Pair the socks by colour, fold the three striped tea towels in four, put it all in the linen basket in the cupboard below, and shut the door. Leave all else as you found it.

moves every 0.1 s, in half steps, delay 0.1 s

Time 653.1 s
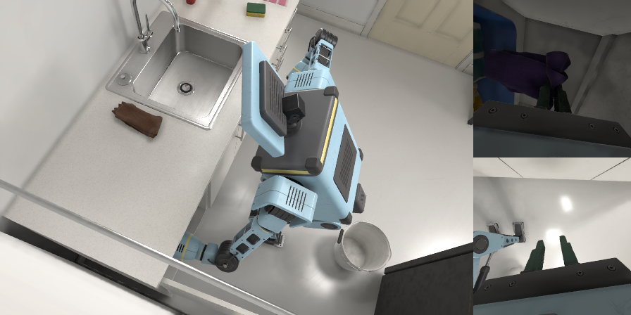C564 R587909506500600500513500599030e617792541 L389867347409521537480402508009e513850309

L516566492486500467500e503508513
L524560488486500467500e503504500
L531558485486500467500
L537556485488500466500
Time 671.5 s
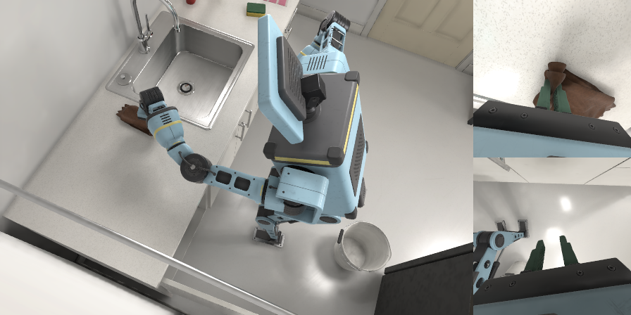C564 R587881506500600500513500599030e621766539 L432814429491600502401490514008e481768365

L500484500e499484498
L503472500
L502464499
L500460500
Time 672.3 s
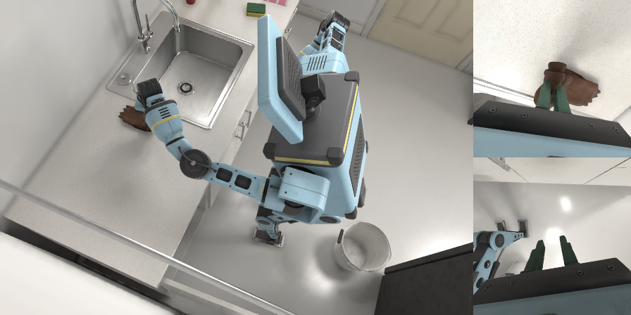C564 R587881506500600500513500599030e621766539 L432800429491600502401491514008e481760366

L501478502
hold
hold
hold
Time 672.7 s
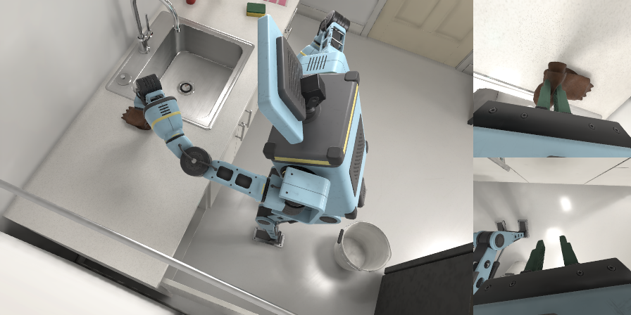C564 R587881506500600500513500599030e621766539 L433797429491600502401491514008e481759367

L499500498
hold
hold
L499500498
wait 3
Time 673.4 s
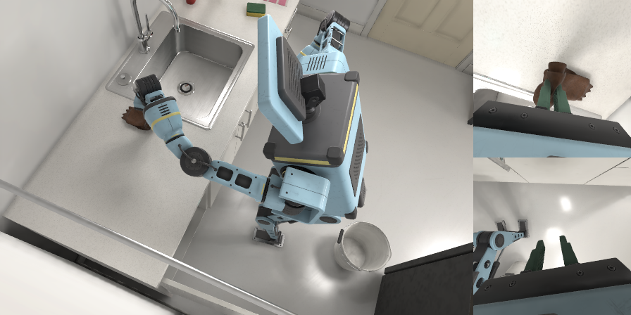C564 R587881506500600500513500599030e621766539 L432797429491600502401491514008e481759367

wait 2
L505478496501504504500
L508452491501506507500
L512432483503508510500
L517424476503510513500e489470455
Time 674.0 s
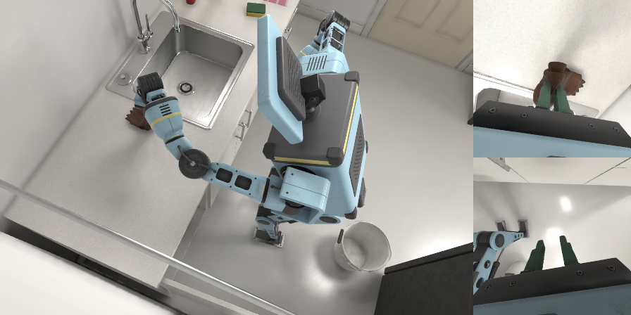C564 R587881506500600500513500599030e621766539 L434788427486599503403486518008e480756362

L520434471503512513500e490474444
L522452467503512510500
L521468459504510507500
L523474452504510507500e492488431
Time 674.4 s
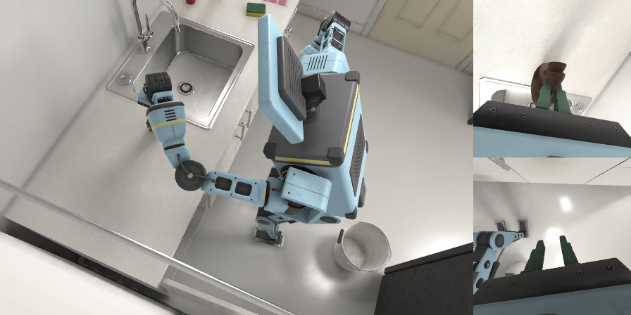C564 R587881506500600500513500599030e621766539 L438776420478597508406476525008e477753349

L528482443504508505500e497488417
L530484436505508503500e501486411
L530484429505510503500e506488410
L532490422504510505500e512498405
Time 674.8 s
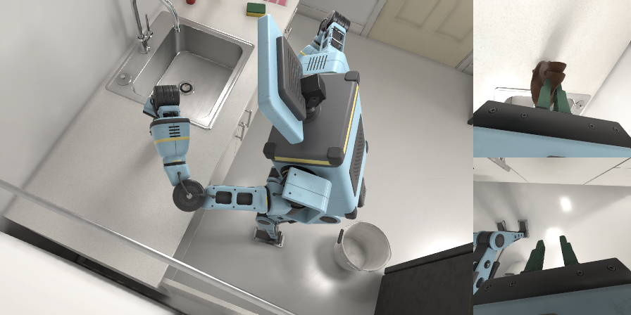C564 R587881506500600500513500599030e621766539 L444772406474596513409471531008e477750330

L532492416504508505500
L534492412504508505500
L527498426503506503500
L519498448501504502500
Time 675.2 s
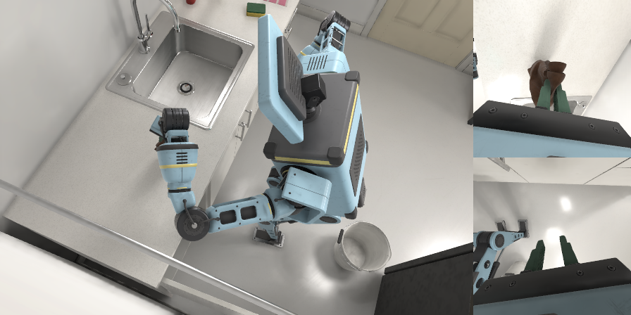C564 R587881506500600500513500599030e621766539 L451771388471594517412467535008e482752310

L508500475
L502500493500502500500
hold
hold
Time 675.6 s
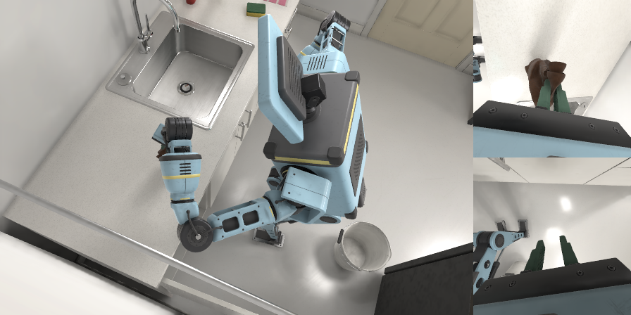C564 R587881506500600500513500599030e621766539 L452771385471594518413466536008e483753307

hold
hold
L500500503
hold
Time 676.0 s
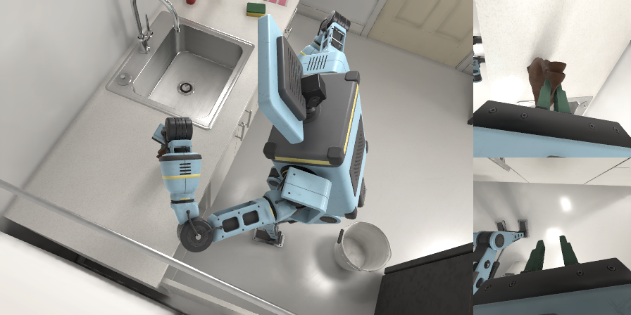C564 R587881506500600500513500599030e621766539 L452771385471594518413466536008e483753307

hold
hold
hold
hold
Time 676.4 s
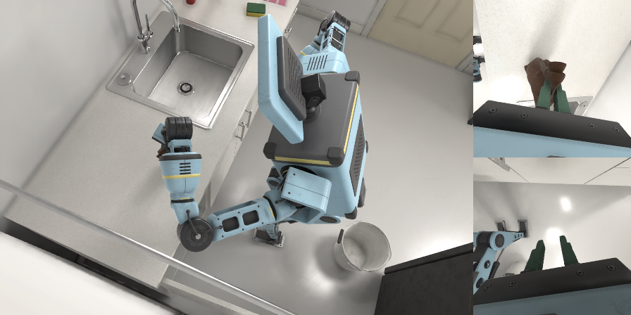C564 R587881506500600500513500599030e621766539 L452771385471594518413466536008e483753307

hold
hold
hold
hold
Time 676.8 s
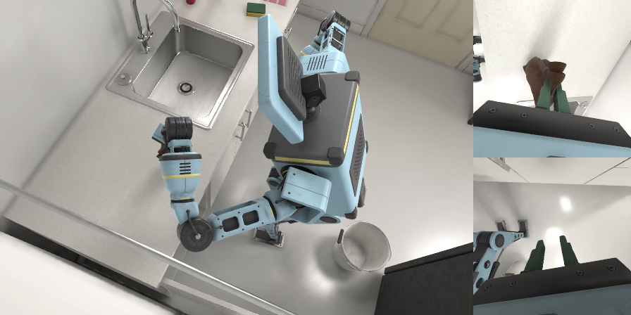C564 R587881506500600500513500599030e621766539 L452771385471594518413466536008e483753307

hold
hold
hold
hold
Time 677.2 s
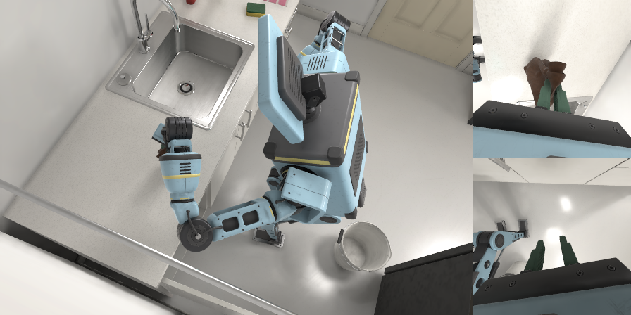C564 R587881506500600500513500599030e621766539 L452771385471594518413466536008e483753307

hold
hold
hold
hold
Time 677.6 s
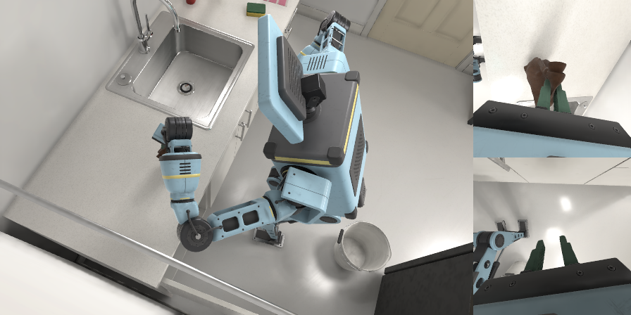C564 R587881506500600500513500599030e621766539 L452771385471594518413466536008e483753307

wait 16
L502500496
L509502477502500499500
L520502452503502497500
L530504426506502498500
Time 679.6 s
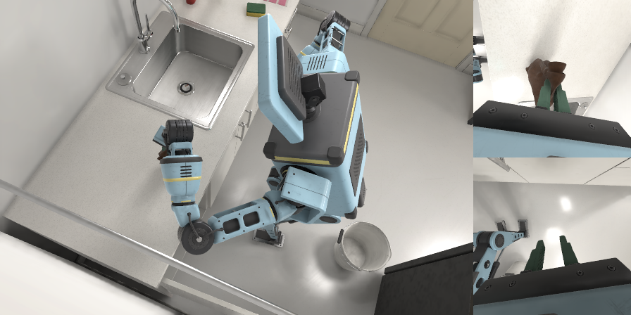C564 R587881506500600500513500599030e621766539 L454771380472594519413467536008e485754302

L537508413505502496500
L540512410505504496500
L539514416506504495500
L539518421505502493500
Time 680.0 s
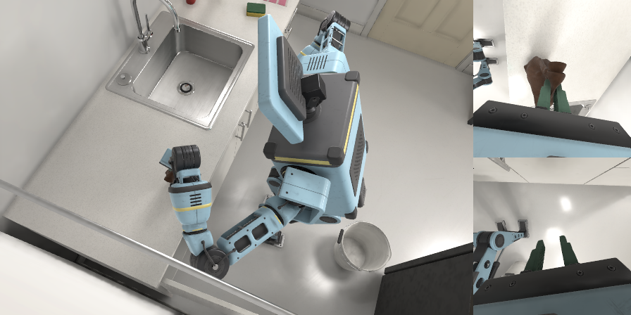C564 R587881506500600500513500599030e621766539 L463773361475594524413467536008e499757282

L538522427505502493500
L539524434505502496500
L541526440505502496500
L542528447503502495500
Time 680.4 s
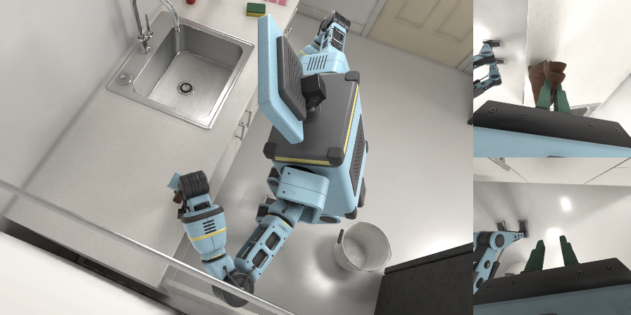C564 R587881506500600500513500599030e621766539 L471778346478594528412469536008e517757268

L543534452502502493500
L544548456499502493500
L545562457498502491500
L542574460496500493500e576488476
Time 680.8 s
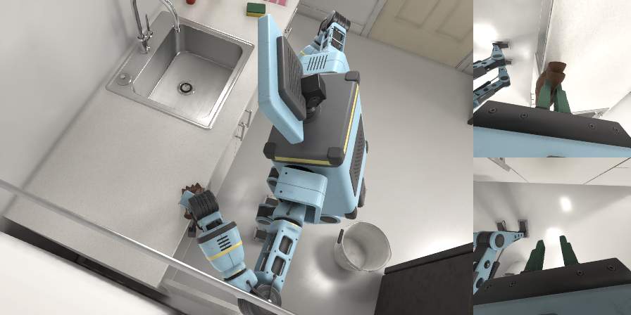C564 R587881506500600500513500599030e621766539 L481789336484595528411474537008e535754260

L540582464496500493500e566494482
L534586472496500493500
L526586481498500494500
L520586489496500495500
